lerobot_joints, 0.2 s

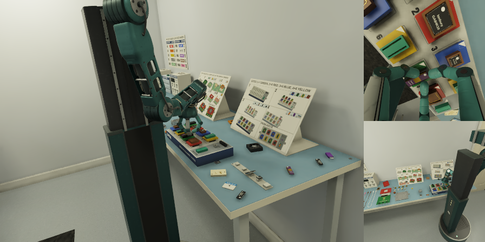R joints -117 7 94 40 -98 97, -138 273 68, 0 1 -100, 90 44 0, 23, tips 0 -20 137, 16 9 136, -18 10 137. Torso joints 833. Base. Camera 840 -207 509, -86 39 -32, 44 89 -11
{"j1.pos": -117.1, "j2.pos": 6.8, "j3.pos": 94.4, "j4.pos": 40.3, "j5.pos": -97.5, "j6.pos": 97.5, "grip.pos": 15, "thumb_x.pos": 0.0, "thumb_y.pos": -20.2, "thumb_z.pos": 136.6, "index_x.pos": 15.8, "index_y.pos": 9.1, "index_z.pos": 136.2, "middle_x.pos": -17.7, "middle_y.pos": 10.2, "middle_z.pos": 136.6, "t1.pos": 832.9, "forward.pos": 0.0, "left.pos": 0.0, "turn_left.pos": 0.0}

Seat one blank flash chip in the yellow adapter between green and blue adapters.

{"j1.pos": -117.1, "j2.pos": 6.8, "j3.pos": 94.4, "j4.pos": 40.3, "j5.pos": -97.5, "j6.pos": 97.5, "grip.pos": 18, "thumb_x.pos": 0.0, "thumb_y.pos": -21.8, "thumb_z.pos": 136.6, "index_x.pos": 17.9, "index_y.pos": 10.5, "index_z.pos": 136.3, "middle_x.pos": -19.1, "middle_y.pos": 11.3, "middle_z.pos": 136.6, "t1.pos": 832.9, "forward.pos": -0.1, "left.pos": 0.0, "turn_left.pos": 0.0}
